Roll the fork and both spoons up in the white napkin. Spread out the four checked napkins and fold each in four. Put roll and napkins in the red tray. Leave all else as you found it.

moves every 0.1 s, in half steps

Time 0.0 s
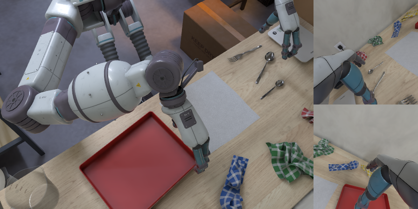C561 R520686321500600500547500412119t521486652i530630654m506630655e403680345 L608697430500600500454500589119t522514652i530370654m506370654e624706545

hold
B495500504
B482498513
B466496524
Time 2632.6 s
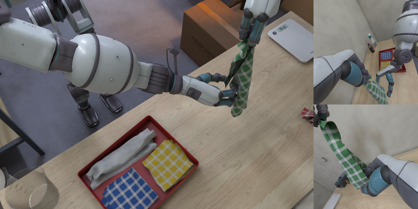C561 R554684371574541554559500419024t521537654i530581655m506581655e406602350 L552626369500600500533500595000t517450653i529443653m506436655e556607500

Rt500505500i500494500m500494500
R498498498t500505500i500494500m500494500
Rt500505500i500494500m500494500
Rt500506500i500494500m500494500
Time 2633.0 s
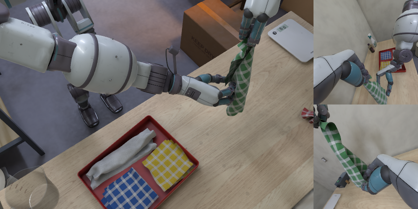C561 R553684371574541554559500419010t522543654i530573655m506574655e405601350 L552626369500600500533500595000t517450653i529443653m506436655e556607500

R500498500t500506500i500494500m500494500
Rt500506500i500494500m500494500
Rt500506500i500493500m500494500
Rt500506499i500493499m500494499
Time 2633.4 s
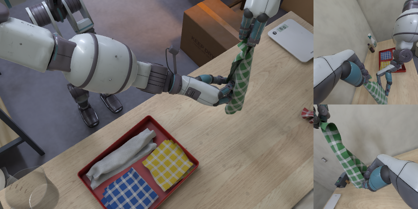C561 R553684371574541554559500419000t521548654i530567656m506567655e405601350 L552626369500600500533500595000t517450653i529443653m506436655e556607500

Rt500507499i500493498m500494499
Rt500505499i500495499m500499500
Rt502517494i499487495m501497498
Rt503529488i498479491m501493496
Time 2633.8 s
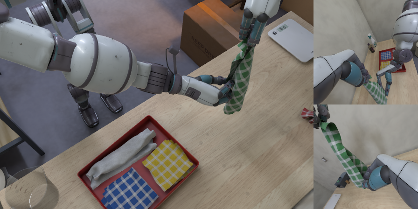C561 R553684371574541554559500419000t521549654i530566656m506563654e405601350 L552626369500600500533500595000t517450653i529443653m506436655e556607500

Rt505538483i498473488m501490495
hold
Rm501490495
Rt505537483
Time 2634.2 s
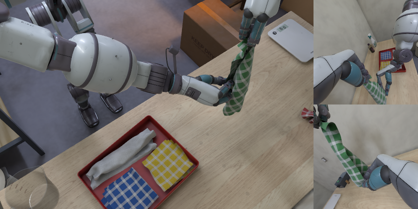C561 R553684371574541553559500419000t521550654i530565656m506563654e405601350 L552626369500600500533500595000t517450653i529443653m506436655e556607500

hold
hold
hold
hold
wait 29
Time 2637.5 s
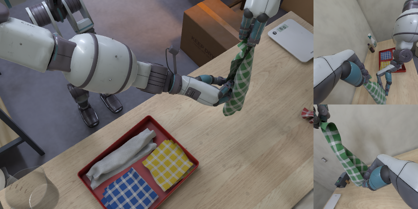C561 R553684371574541554559500419000t520550654i530565656m507563654e405601350 L552626369500600500533500595000t517450653i529443653m506436655e556607500

hold
hold
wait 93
R487494491498498502500 L515504511502496504500e501500512
R476486482495494506500 L532508523503490508500e504506520
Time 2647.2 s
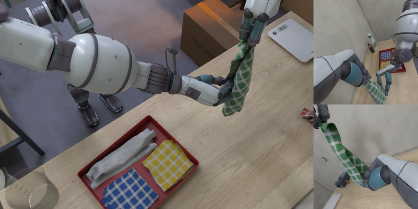C561 R552683370573542554559500419000t520550654i530565656m507563654e404601350 L553627370499600500532500595000t517450653i529443653m506436655e556607500

R466474473493492509500 L549512537503484514500e507512531
R462472472493490511500 L554516541502482516500e509518535
R461468470491490513500 L560520544504480518500e509522533
R464464473489490513500 L555518539504480518500e507520531
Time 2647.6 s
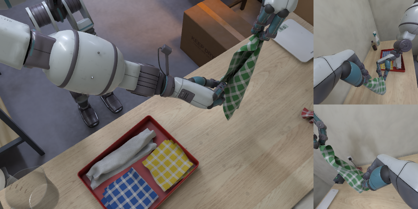C561 R544678365566550556564500423000t520550654i530565656m507563654e395594349 L563630378488599502520501598000t517450653i529443653m506436655e558611507

R472464477489490513500e474450516 L547522533504480518500e505518529
R481466484489490513500e486452521 L542522528502480518500e506516527
R489464489489492513500 L536522523502482520500
R491464491489492513500 L534526523502482520500
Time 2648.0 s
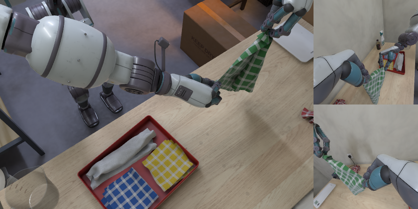C561 R540672361559559555568500427000t520551654i530565656m507563654e391585352 L571633383476597501507500600000t517450653i529443653m506436655e559614513

R493460491487492513500 L530526521500482520500
R493460491487492513500 L528526519498480518500
R492458495487492513500e489476513 L526528519498480520500
R494458497487492513500e487482509 L523530516498482520500
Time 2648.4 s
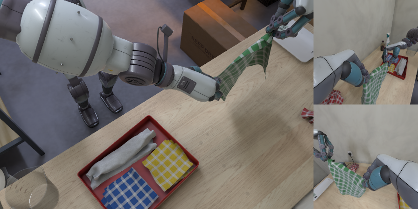C561 R537663360549570552573500431000t520551654i530565656m507563654e389578356 L577640388460592496491500600000t517450653i529443653m506436655e560620518

R496458496485494515500e491482509 L519532514496482520500
R500458498485494513500e495482510 L513532509496482520500
R502460500485494513500e499484512 L509534509496484520500
R504462502485494513500e503486512 L507534507496484520500
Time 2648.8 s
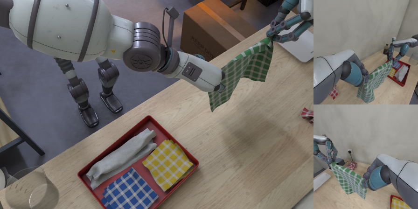C561 R536656359541578547575500434000t520551654i530565656m507562654e387574358 L580645389449586490480500598000t517450653i529443653m506436655e561625524

R507462507483496512500e507488511 L506538505494482520500
R511460509481496512500e511490511 L506538505492482521500
R513462509483496514500e517492512 L504542504492484521500
R513464511483496514500e521494512 L505542507492484521500
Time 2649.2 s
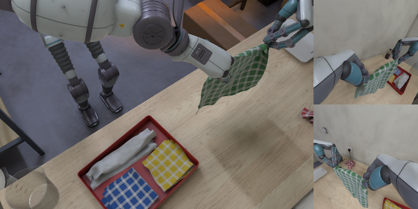C561 R538647360530588537578500437000t520551654i530565656m507562653e390572360 L580654390438575478467500594000t517450653i529443653m506436655e561631530

R517462514483496514500e523496512 L504542504492484519500
R517466514483498514500e529498513 L504544504492482519500
R521464514483498514500e533498515 L500540502490482519500
R521464516480500516500e538498520 L500540504490482519500
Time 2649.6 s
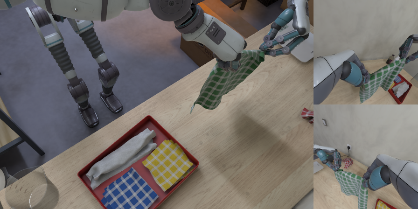C561 R541640362520594526579500438000t520551654i530565656m507562653e395571363 L581662390431564466456500590000t517449653i529443653m506436655e560636536

R526468523480502518500e552496529 L492544499488482519500
R534468525478504518500e561492538 L488544495486480519500
R539468530476506518500e570492545 L481544490486480519500
R539472532476506518500e572498547 L479544490486480519500
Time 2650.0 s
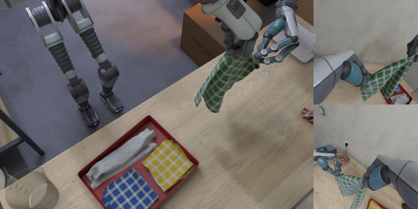C561 R547633366508599511577501436000t520551654i530565656m507562653e407571370 L578670388429551451444501583000t517449653i529443653m506436655e559642543

R535476529480506516500e565506540 L477536488488482517500
R526482523485506513500e552512529 L483528490491486513500
R515490511 L491514493
hold
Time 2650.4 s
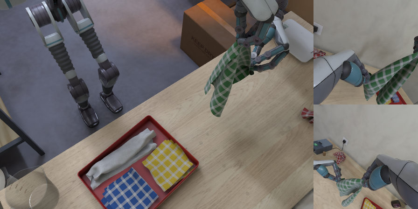C561 R552629371499600501574501433000t520551654i530565656m507562653e418572376 L575676386430541442436500577000t517449653i529443653m506436655e558646546

L496498498
L496500500500500500500
R500498500
hold
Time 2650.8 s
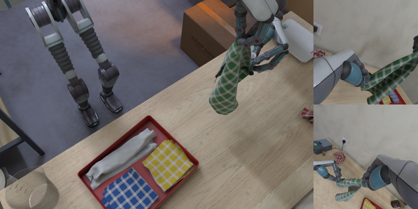C561 R552629370499600500574501433000t520551654i530565656m507562654e418572376 L574676386430541441436500577000t517449653i529443653m506436655e558646546

hold
hold
hold
R500500498
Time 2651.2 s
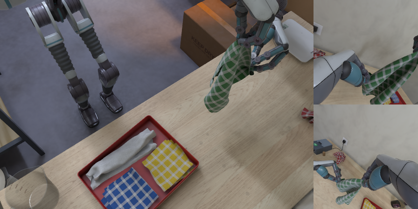C561 R552629370499600500574501433000t520551654i530565656m507562654e418572376 L574676386430541441436500577000t517449653i529443653m506436655e558646546

hold
hold
hold
hold
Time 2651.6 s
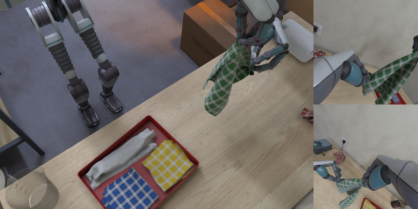C561 R553629370499600500574501433000t520551654i530565656m507562654e418572376 L574676386430541441436500577000t517449653i529443653m506436655e558646546

hold
hold
hold
hold
